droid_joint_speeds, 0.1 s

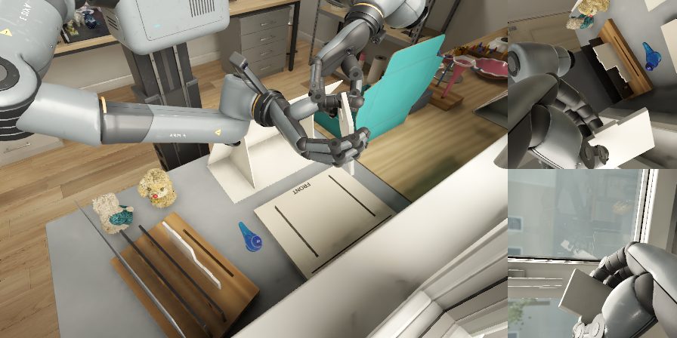R joints 60 50 -88 109 -35 -73 -122, 622 -27 438, 73 57 37, 68 -60 -42, 33, tips 17 20 123, 26 72 124, 6 68 124, -15 74 120. L joints 43 59 -38 101 -75 59 50, 554 51 392, 71 -46 -54, 68 65 33, 18, tips 17 -30 123, 25 -64 125, 6 -64 125, -14 -64 121. Torso joints 793. Base. Camera 755 -336 665, -51 45 -73, 66 75 0

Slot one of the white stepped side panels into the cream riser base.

[0.00, 0.00, 0.00, 0.00, 0.00, 0.00, 0.00, 0.81, 0.000, 0.000, 0.000, 0.000, 0.000, 0.000, 0.000, 0.000, 0.000, 0.000, 0.000, 0.000, 0.12, -0.17, -0.10, -0.21, -0.05, -0.01, -0.04, 0.82, 0.000, 0.000, 0.000, 0.000, 0.000, 0.000, 0.000, 0.000, 0.000, 0.000, 0.000, 0.000, 0.000, 0.000, 0.000, 0.00]
